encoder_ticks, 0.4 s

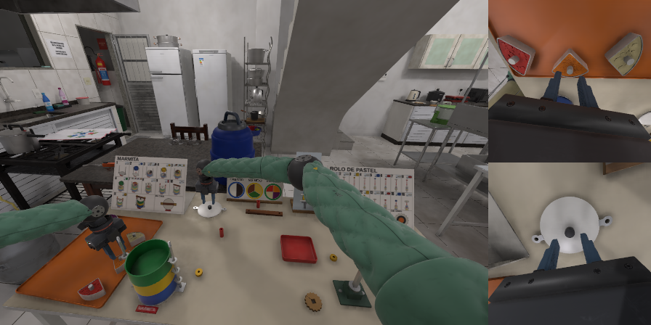R joints 85 13 -104 59 -87 74 64, 973 -5 62, 0 0 -100, -31 -95 0, 42. L joints 87 60 -106 105 92 -71 -80, 724 352 77, -8 -12 -99, 83 -56 0, 32. Torso joints 701. Base. Camera 156 -16 710, 87 -20 -46, -22 -98 1
3013,2196,864,2720,1060,2890,2780,42,3041,2726,841,3238,3091,1244,1132,32,701,0,0,2048

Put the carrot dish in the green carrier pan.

3013,2196,864,2720,1060,2890,2780,42,3017,2720,839,3227,3077,1264,1130,32,701,0,0,2048
